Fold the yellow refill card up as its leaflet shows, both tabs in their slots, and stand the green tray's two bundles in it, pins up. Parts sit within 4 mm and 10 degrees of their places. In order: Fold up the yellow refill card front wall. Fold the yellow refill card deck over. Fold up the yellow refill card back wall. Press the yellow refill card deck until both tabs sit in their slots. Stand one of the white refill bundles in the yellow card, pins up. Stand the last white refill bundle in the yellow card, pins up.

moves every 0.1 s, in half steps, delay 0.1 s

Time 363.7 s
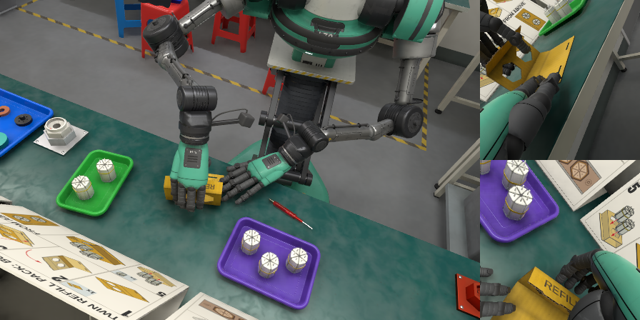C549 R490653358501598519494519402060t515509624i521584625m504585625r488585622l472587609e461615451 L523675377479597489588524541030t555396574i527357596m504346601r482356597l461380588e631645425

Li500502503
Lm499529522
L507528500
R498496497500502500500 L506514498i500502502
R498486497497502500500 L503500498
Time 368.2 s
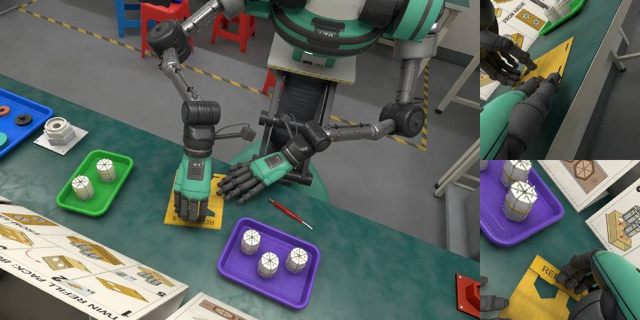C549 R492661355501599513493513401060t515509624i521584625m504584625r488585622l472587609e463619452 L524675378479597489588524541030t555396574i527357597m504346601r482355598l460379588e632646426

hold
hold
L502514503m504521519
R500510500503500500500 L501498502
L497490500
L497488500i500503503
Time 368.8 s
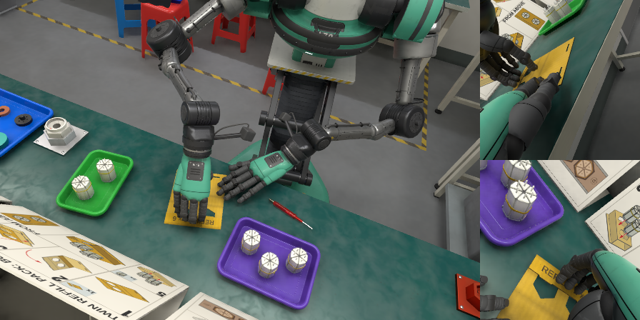C549 R492661355501599513493513401059t515509624i521584625m504584625r488585622l472587609e463619452 L524674378480598490588522541027t555396574i526360600m504349604r482355598l460379588e632645425

Ri500501500m500501501 L498486501i500497497m503519515
L501486504i501495495m503516512
Rm500502501 L506492508m501512508
Ri500502500 L510502510m501507504l500501500
L509516508i500499499m500504502
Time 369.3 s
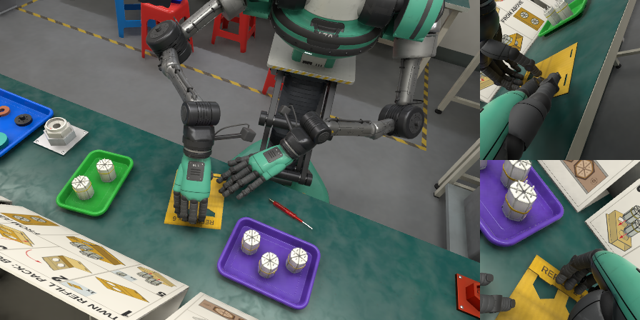C549 R492661355501599513493513401059t515509624i521583625m504583625r488585622l472587609e463619452 L525669379484598492589518541022t555396574i527357598m507362616r482355598l460379588e630644423

L505526504m499502501
Rm500502501 L504532502m499501501l499496495
R498510501m500502501 L506538501m499502502
Rm500502501 L506548501m499502502
Ri500499500 L504554502m499503503
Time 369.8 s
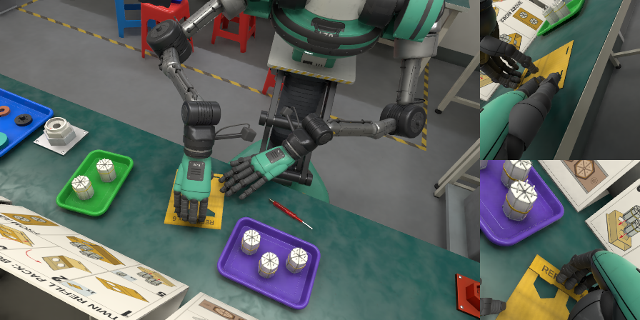C549 R492661355500599513493513401060t515509624i521585625m504584625r488585622l472587609e463618452 L526673380482598491589520541027t555396574i527357597m506352608r482355598l461380589e633645425

L503546500m499502503
Lm499506506
L502528499m499508509r500500499
Li500503504m499508509
L500524500i500504505m499509511r500501502
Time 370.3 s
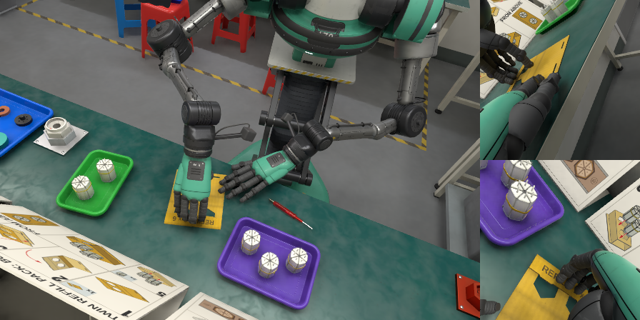C549 R492661355500599513493513401060t515509624i521585625m504584625r488585622l472587609e463619452 L526676380480597490589523540033t555396574i527354593m505343597r482354596l460380588e634646427

R499502498502500499500 Lm499510512r500501502
R499492496499500498500e493492500 Li500505506m499511512r500502503
R497482492497500500500m500501501 Lm499513514r500504504
R496474491496500501500 Li500506506m499514514r500502502
R496468488497500500500 Li501506506r500505505
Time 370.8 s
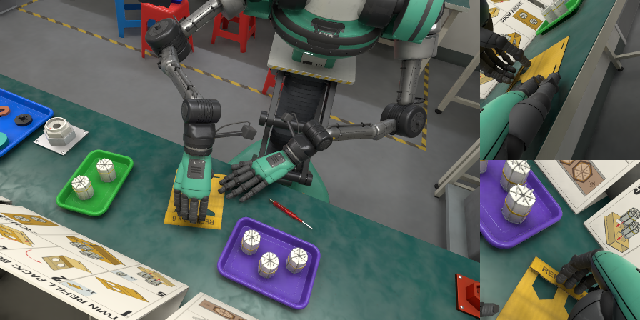C549 R492658355500599512493512401061t515509624i521584625m504586626r488585622l472587609e462617451 L526676380479597489589523540032t555396574i526355595m504344598r482355598l460379588e634646427

R498468484m500499500 Li501506506m499513513r500501500
R498470477502500499500m500499499 Li501505506r500500499
R496470471504500499500m500499499 Li501506506m500512513r500500498
R497474470506500501500m500499499 Lm500513513r500500498
R496480471506500501500 Li501505506r500500497
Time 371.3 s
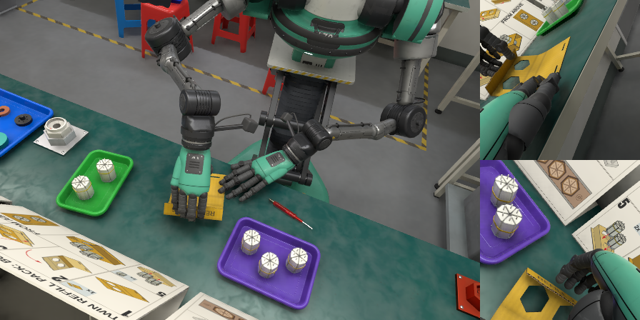C549 R491650351501599512493512401060t515509624i521584625m504585626r488585622l472587609e463615447 L526676380479597489589523540030t555396574i526356596m504345600r482356599l460379588e634646427

R497488475 Lm499514514
R497494480 Lr500499496
Li501506507r500500498
Lm499515516r500501502
R498502497 Lm499516516r500501503
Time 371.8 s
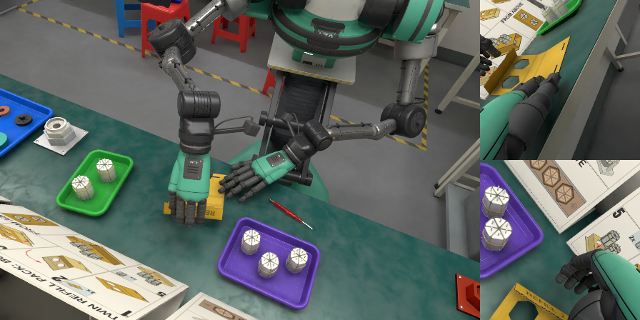C549 R491647346501599514493514401060t515509624i521584625m504584625r488585622l472587609e467613442 L526676380479597489589523540031t555396574i527355596m504344599r482355595l460379588e634646427

Lm499517517
R498506497 Li501507507m499516516r500501502
R498528497 Lr500499500
R496550498503500498500 Li501506506m499516516
R497558500516500498500
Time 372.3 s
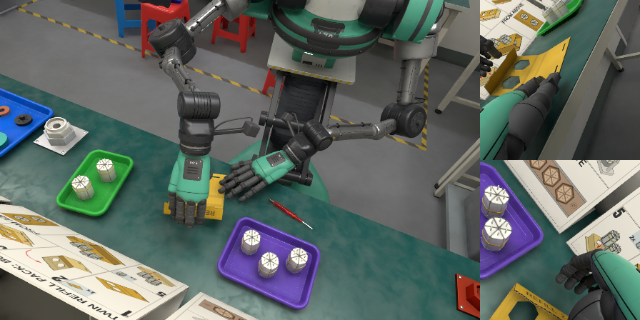C549 R491649346500599514493514401060t515509624i521584625m504584625r488585622l472587609e467613442 L526676380479597489588524540030t555396574i527356597m504345600r482356598l460379588e634646427

R499550498529500499500 Li501506507
R500534503536500498500 Ll500501500
R501522514535500497500
R501510534524500499500 Li501506506
R501504549514500499500 Li501507507l499496495
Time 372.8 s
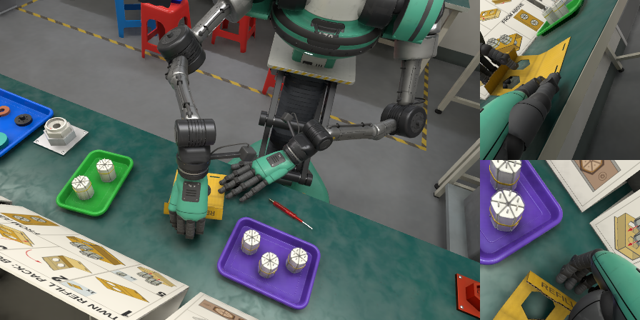C549 R491659349503592538494538408060t515509624i521584625m504584625r488585622l472587609e473613435 L526676380479597489588524540031t555396574i527356596m505345600r482355597l461382591e634646427

R501504552 Lm499517516
R501502544
R500502537497500500500e467504539 Lm499517516
R501500534490500500500l500501500e465502546 Lm499519516
R499494528483500500500 Lm499519517
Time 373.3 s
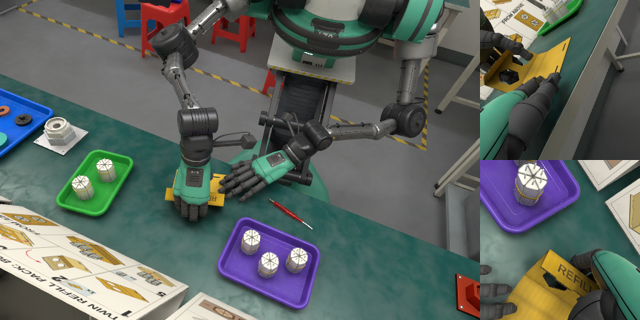C549 R492659360502591541494541409060t515509624i521584625m504584625r488585622l472587609e467615443 L526676380479597489588524540030t555396574i527357597m504345601r482355597l460380588e634646427

R499486523478500501500l500501499 Lm499520517
R499482523473500500500l500501499
R499482526468500501500l500499500
R499484533468502501500 Lm499520517
R501488539468502501500m500496500 Li500506506m499520518
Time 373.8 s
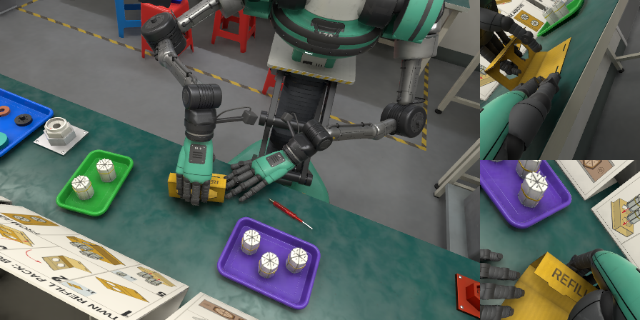C549 R492655367501599517494517402062t515509624i521584625m504588625r488585622l472588609e456615461 L525675379479597489588524540029t555396574i527357597m505346601r482355597l460380588e634646427

R502496543467500502500m500495500 Lm499521518
R502504543468500501500m500494500 Li500505505
R500506537476500501500m500494500
R500506530483500500500m500494499 Li501505505m499521519
R500506520488500501500m500494499
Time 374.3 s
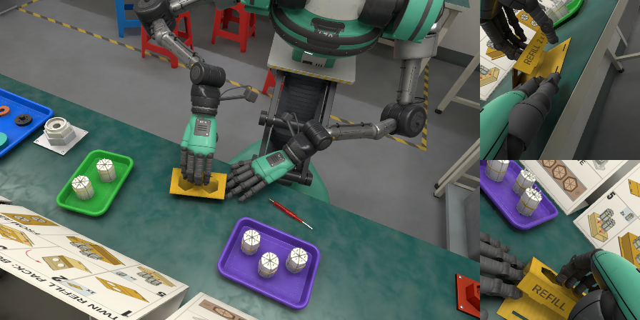C549 R493654376499600491493491401061t515509624i521584625m504586626r488585622l472587609e450611476 L525675380479597489588524540029t555396574i526357597m504346601r482355597l460379588e634646427

R499506516492500499500
R500506513492500499500
R500510513493500500500 Ll500498497
R498512511493502500500
R498516511493502500500 Lm500522519
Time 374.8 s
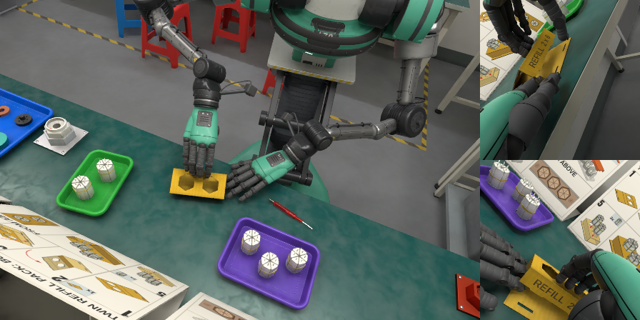C549 R494654380499598481494481402061t515509624i521585625m504586625r488585622l472587609e448607484 L526675380479597489588524540030t555396574i527357597m504346601r482355597l460379588e634646427

R497518510494500499500
R497520510m500492500 Li501504505
R498522507500500500500i500497500 Lm500523519
R498524507500502500500m501490499
Ri500496500m501489499 Li500503504m500523520
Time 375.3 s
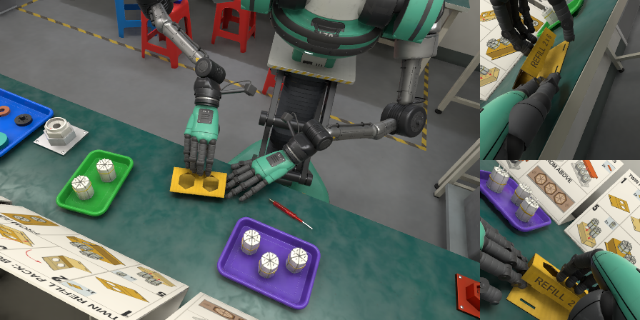C549 R494655382498596473495473404063t515509624i521587625m503588625r488585622l472587609e447604488 L526676380479597489588524540030t555396574i527357598m504346601r482355597l461379588e634646427

Rm501488499 Li500505505
Ri500495500m501487499 Li500506506
Ri500495501 Li500507507m500524520
Rm501486500 Li500505505m500524520
Ri500495501 Li501505504
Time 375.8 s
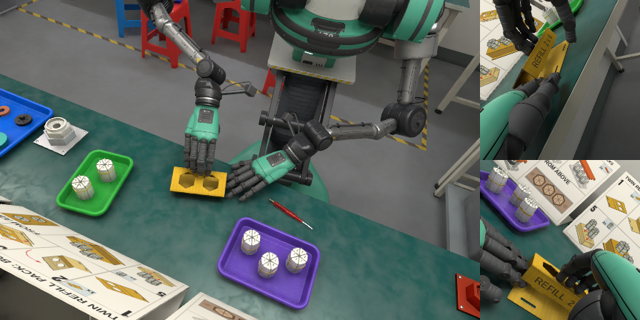C549 R494655382497596471494471404062t515509624i521586625m504588625r488585622l472587609e447604488 L526676380478597489588524540030t555396574i527357598m504346601r482355597l461379588e634646427

Ri500495500m500486499 Lm500524520
R497516500t500494500i500502500m500493500r500507500l501503500 Li501503502m500525520
R496510495510502497500t500490500i500507500m500497500r500510500l501506499 Li501503503
R494504489513504498500i500509500m501499501
R495498486513504498500i500508500m501499501l499505498 Lm499526521
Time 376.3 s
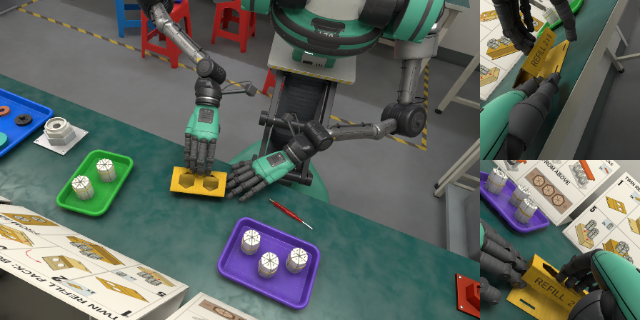C549 R494655381498596473493473404072t515503624i521590626m504589626r488592622l473592608e447605486 L526676380478597489588524540030t555396574i527357597m505346601r482355597l461379588e634646427

R494494482513502498500i500504499m500499500
R495490476516500498500i500501500m500501500 Lm499525521
R495486469519500499500i500499500m500503500
R495486464519500499500i500499500m500504500
R495488456520500497500
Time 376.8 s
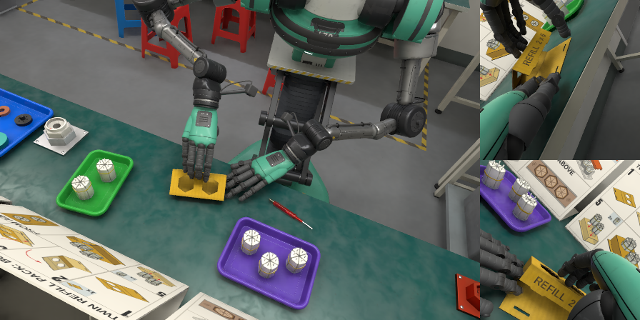C549 R493652377499599486492486401078t515499624i521595626m505591626r488594622l473593608e449610478 L525675380479597489588524540029t555396574i527357597m504346602r482355597l461379588e634646427

R494492452523500498500m499502499
R496496451523500498500m499502499
R494502452524500499500
R495510456524500499500 Lm500526521
R496518461523500498500 Li500502503
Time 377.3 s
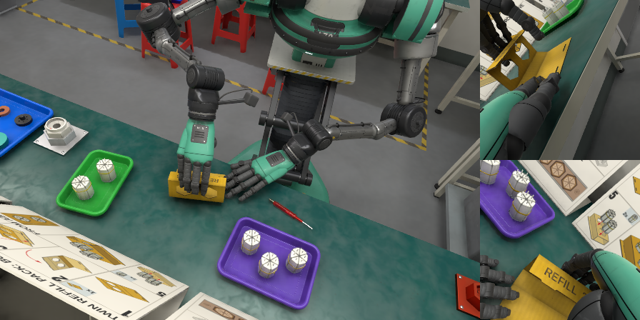C549 R492651367500600504492504400080t515499624i521594625m504594625r488594622l473593608e455615464 L525675380479597489588524540029t555396574i527357597m504346602r482355597l461379588e634646427

R497524472523500498500
R498528484522500499500
R497524492516500498500 Li500502502l500501500
R498516497507500500500
Li500501501l500501500
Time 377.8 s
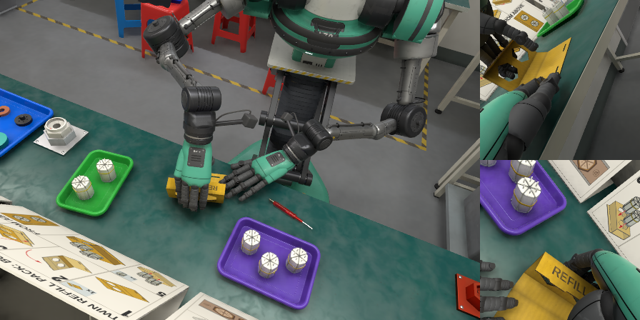C549 R492656363502597524492524403080t515499624i521594625m504594625r488594622l473593608e461616452 L525675380479597489588524540030t555396574i527357597m504346602r482355597l461379588e634646427

Li500502502l499496495
hold
R500506500502500499500
R502516506504496499500
R501522512
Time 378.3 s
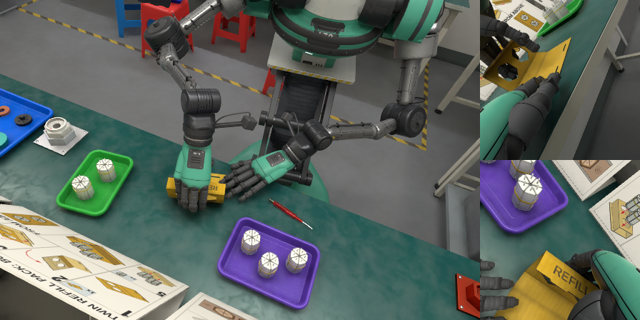C549 R492657363502597525492525403080t515499624i521594625m504594625r488594622l473593608e461617452 L525675380479597489588524540030t555396574i527357597m504346602r482355597l461380589e634646427

R501522514l500503499
R500514517l500504499
R500508517
R497502517500500500500l499503499e486492518 Li501502502
R499500516496498501500
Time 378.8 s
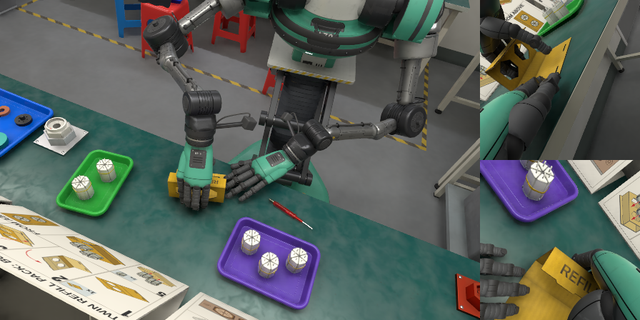C549 R493660367502597525494526404080t515499624i521594625m504594625r488594622l473595607e460617455 L525675380479597489588524540030t555396574i527357597m504346602r482355597l461380588e634646427

R499496516490500500500
R499494516487500500500l500499500
R499494516487500500500 Lm500527521
R500496517487500500500i500498500 Li500501502
R499498518487500500500i500497500l501498501
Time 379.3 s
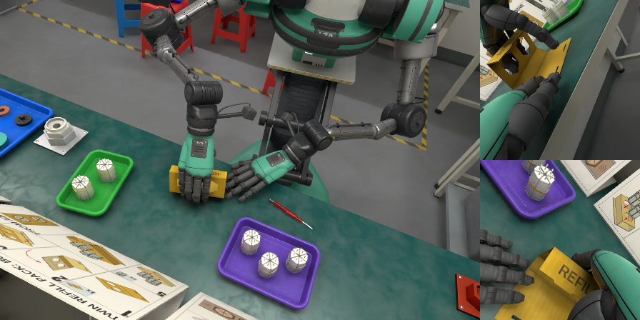C549 R493658371501599516494516401081t515499624i521596625m504595625r488595622l472596606e455615464 L525675380479597489588524540029t555396574i527357597m505347602r482355597l461379588e634646427

R500500520486500501500
R500502517486500501500m501498501 Li500501500m499526521
R499502516488500501500i499497501l500501500 Li500501501
R498504514490500500500i499496501r500499499 Li500501500
R500506513490500500500m500497500r500499500 Li500502501
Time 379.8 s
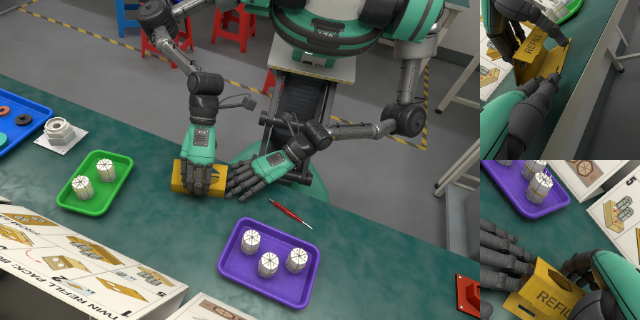C549 R493658376500600504494504400082t515499624i521596625m504596626r488595622l473595607e452613472 L525675380479597489588524540030t555396574i527356597m504346602r482355597l461379588e634646427

hold
R500504503i500495501m500496500 Li500502503
R500504500500502500500 Li500500501
hold
R497502500500500500500m500497499 Li500501502
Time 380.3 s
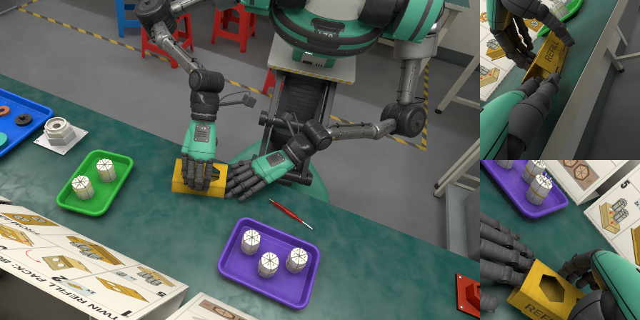C549 R493659377500600500494500400080t515499624i521594626m504594626r488594622l473595607e451613475 L525675380479597489588524540030t555396574i527357597m504346602r482355597l461379588e634646427

hold
hold
R499500498500500500500t500505500i500501500m499500500r500495500l500496502 Li499501501
R499494498497502500500r500490500 Li499502501
R499492498494502499500t500505500r500496500l500496502 Ll500501500
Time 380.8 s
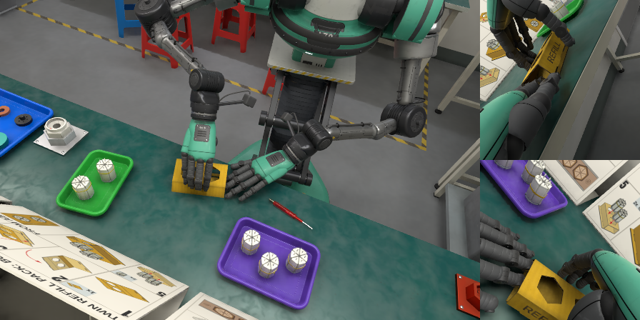C549 R493659377500600499494499400078t515501624i521595626m504594625r488592622l473593608e451612475 L525675380479597489589524540030t555396574i527357597m504346602r482355597l461379588e634646427

R498492497493500500500t500505500i500501499r500501500l500496501 Li500501500m500526521
R497494500491500502500t500505500r500504500l500495501 Ll499498497
R498496501490500500500t500501500i500501500m501499500r500501500l499502499 Li500500499m501526521l499496495
R499498506488500501500t500505500i500498501m501497500 Li500500499
R499500508487500502500t500505500i500496501l499507498 Li500500499
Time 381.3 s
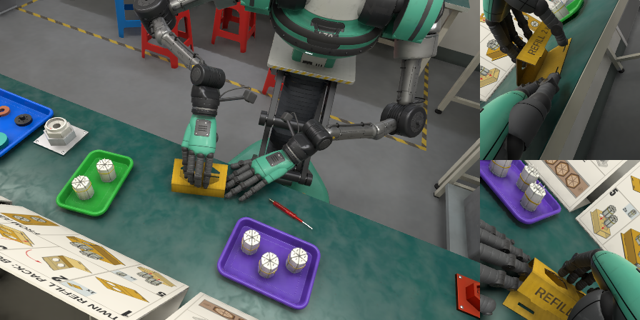C549 R493656377500600492493492401073t515507624i521596625m504595625r488591622l474585610e450611478 L525675380478597489588524540029t555396574i526357598m504347602r482355597l461380589e634646427

R500502513486502501500t500506500i500495500m500496500l499504499 Li500500498
R499504516487502500500t500505500i500496500m500495500l499501500 Li500499497
R499506516487500500500t500504500i500497500m500495500l500498500 Li500498496
R499508516490500500500t500504500i500497500m500494500l500497500 Li501497495
R500510513491500502500t500504500i500497500l500497500 Li501498495m501526521
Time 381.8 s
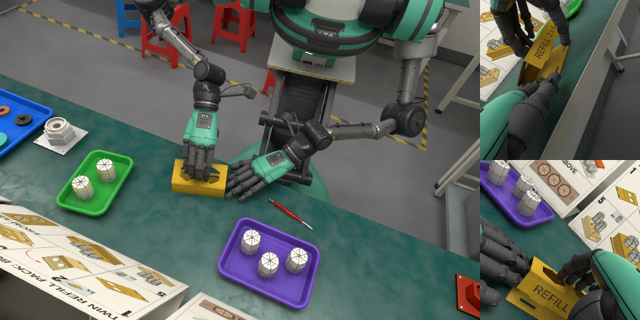C549 R493656381498598479493479403061t515515624i521590626m504591625r488591622l473588609e447606486 L525675380479597489588524540030t555396574i527357597m504347602r482355597l460380588e634646427

R499510508493500500500l500499500 Li501496493
R499508506t500493500i500496500m500495500r500494500 Li500497493
Rm500495500 Li500495491
Rm500494500 Li500500499m500526521
R498504497500500500500 Li500502504
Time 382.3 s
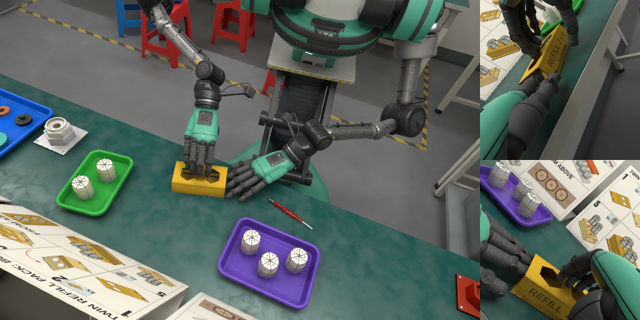C549 R494657383498597474494474404059t515511624i521585626m504586625r488585622l473587609e447605488 L526675380479597489588524540032t555396574i527353590m505346601r482355597l460380588e634646427

R498504497 Li500502504
Li500504505
Rm499498500 Lm500527522
hold
R498502494
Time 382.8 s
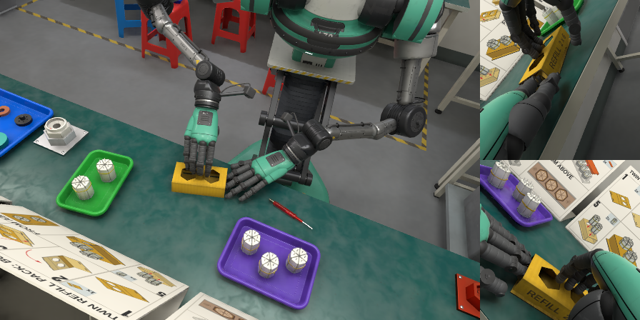C549 R493657383498597474494474404059t515510624i521585626m504583625r488585622l473587609e447605488 L525675380479597489588524540030t555396574i527356596m504346601r482355597l460379588e634646427

R498502491m500500501 Li499501502
R497502490
hold
R498502494m500501500
Rm500502500 Li500500501
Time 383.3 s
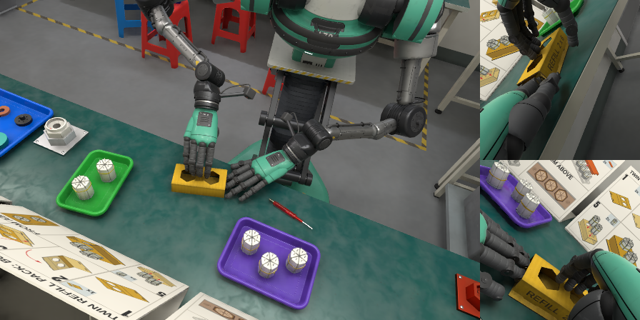C549 R493657381498597474494474404059t515509624i521585626m504582626r488585622l473587609e447606487 L525675380479597489588524540030t555396574i527356597m504346602r482355597l460379588e634646427

Lm500528521
Li500500499
Rm501502500 Li500501501
Lm501527521
Li500500499m501528521
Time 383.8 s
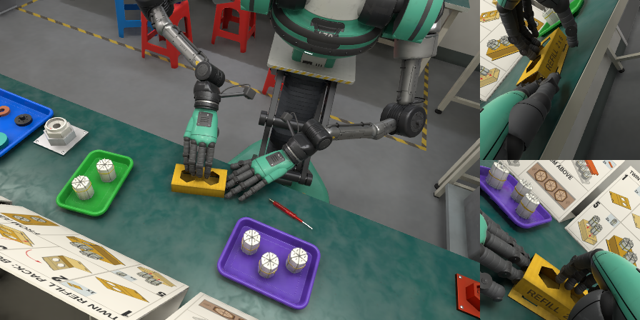C549 R493657381498597474494474404060t515509624i521585626m504584626r488585622l473587609e447606487 L525675380479597489588524540029t555396574i526357598m504347602r482355597l460379588e634646427

R499504496
R498504494
R498506494 Li501500498m501528521
R498506494 Li501499498l500501500
Rm499500500 Li501499498
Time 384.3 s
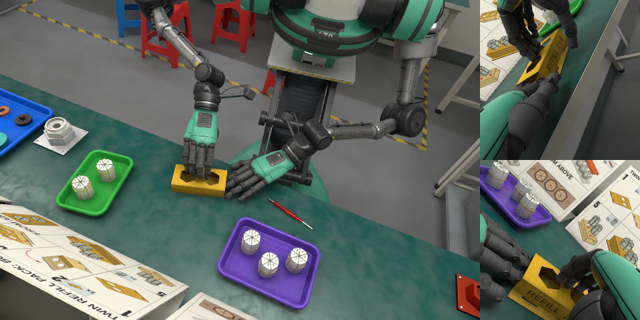C549 R493658381498597474493474404060t515509624i521585626m505585625r488585622l473587609e447607487 L525675380479597489588524540029t555396574i527357598m504347602r482355597l460379588e634646427

R499504496 Li500499497m501527521
R499504496 Li500499496l499496495
Li500498495m500526521
R498504497 Li500498495
Li500499499m500526521
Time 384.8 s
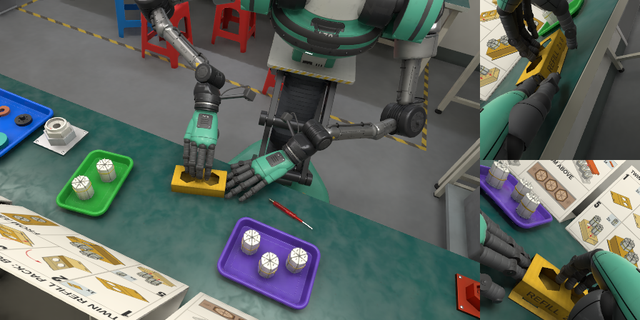C549 R493658381498596474494474404060t515509624i521585626m504584625r488585622l473587609e448607486 L526676380479597489589524540030t555396574i527356594m505346601r482355597l460380589e634646427

Lm500526522
R498504497
R498506497 L504520499i500501502
R498508497 L502508499i500501502
L499498498i500501502
L499494498m500525520
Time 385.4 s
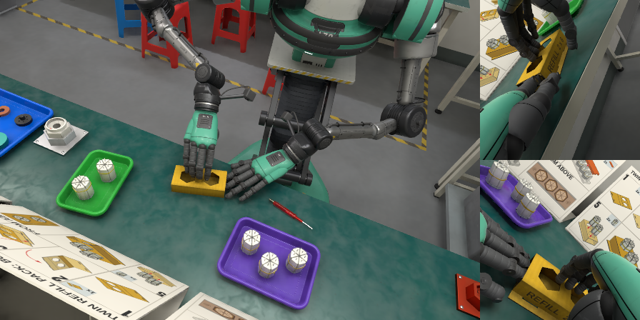C549 R493658380498596473494473404060t515509624i521585626m504584625r488585622l473587609e448607486 L526675380480597489589523540029t555396574i527356596m505347603r482355597l460380588e633646426

L500494497m500525519
Rm500501501 L504498499i500498497m500524518
L514502502i500495495
L524506505i501496496m499520514
L530508507i501496495m499518512
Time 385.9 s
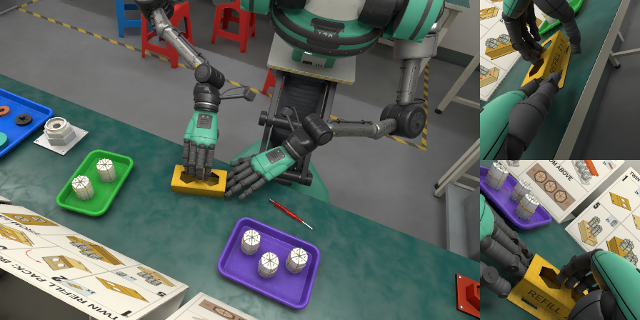C549 R493658380498596473494473404061t515509624i521585626m504586625r488585622l473587609e448607486 L527671380483598491589519540025t555396574i526358599m505355611r482355597l460379588e634645425

L536508511i501500499m499514509
R498502501m500498501 L537498517i500499499m499512507
R500496503 L537484523i500501500m500510506
R498480504504500499500 L537468523i500501500m500507504
R496464505504500499500m499497500 L537452520i500499499m500501501
